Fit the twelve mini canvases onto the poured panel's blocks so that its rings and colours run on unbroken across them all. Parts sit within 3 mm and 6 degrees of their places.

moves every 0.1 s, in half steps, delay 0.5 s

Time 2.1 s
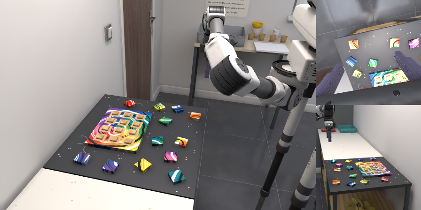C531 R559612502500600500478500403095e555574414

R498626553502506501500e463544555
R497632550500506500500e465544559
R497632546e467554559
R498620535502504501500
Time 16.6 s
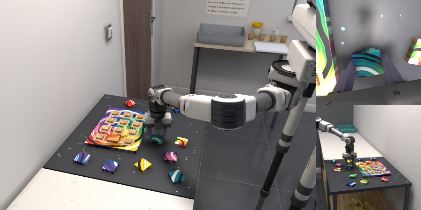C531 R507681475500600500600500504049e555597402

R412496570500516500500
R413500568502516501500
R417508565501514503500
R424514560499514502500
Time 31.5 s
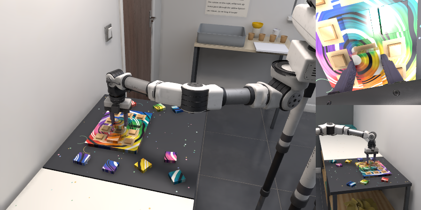C531 R463674490501600500598499479049e536605436

R500502500
R499510502
R499518502
R500520500
R500518500
R500516500
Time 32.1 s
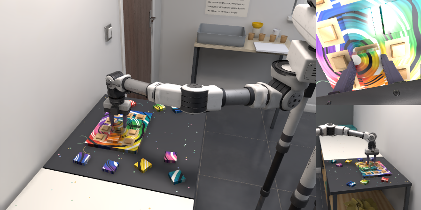C531 R463676490500600500598500479049e536606437

R500512500
R500510500
R500506500500502500506
hold
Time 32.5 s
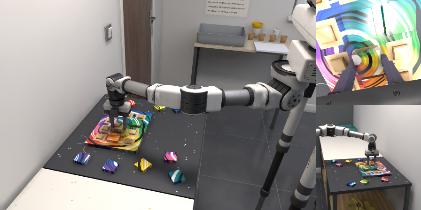C531 R463678490500600500598500479049e535608437

hold
hold
R500496500
R500478500
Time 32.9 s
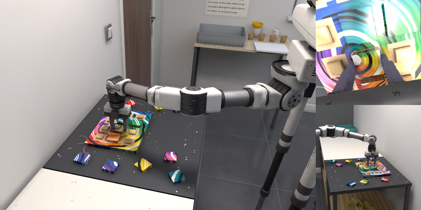C531 R463681490500600500598500479049e535609437

R501460498
R507458486500502500500
R518468469500508500515
R534476439500518500500
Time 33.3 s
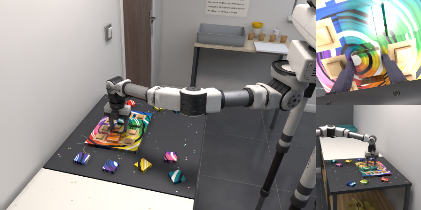C531 R463682490500600500597500478055e535609437

R548482412500526500500
R558488393500530500500
R563494386500532500500
R564498385500534500500
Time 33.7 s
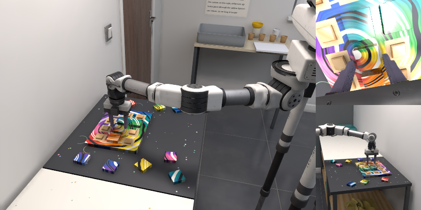C531 R464675489500600500597500477055e536606435

R564500385499534497500
R562506388499532497500
R557512399501528498500
R540518426500522500500
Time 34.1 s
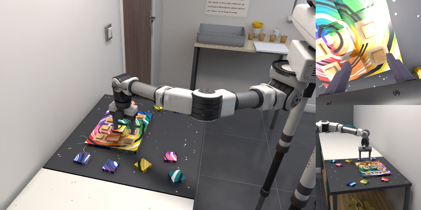C531 R473671472499600500592501461070e544602417

R526520455500514500500
R511518479
R504514493
R500508500
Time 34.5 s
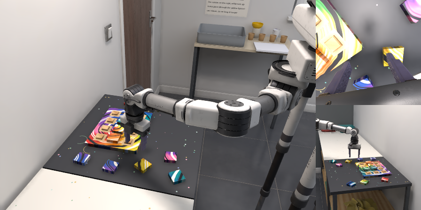C531 R487671449500600500580500440070e560600396

hold
hold
hold
R501514498
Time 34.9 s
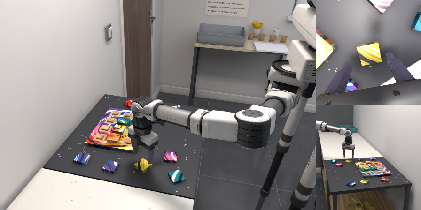C531 R493675437500600500573501432070e568601389

R501530498
R501542498
R500542500
R500530500
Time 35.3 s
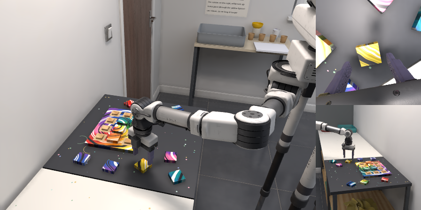C531 R493676437500600500573500432070e568602389

R500516500500500500478
hold
hold
hold
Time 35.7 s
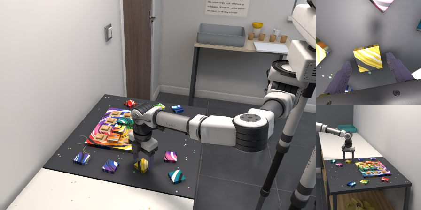C531 R493683437500600500573500432070e568604389

hold
hold
R500498500
R500486500
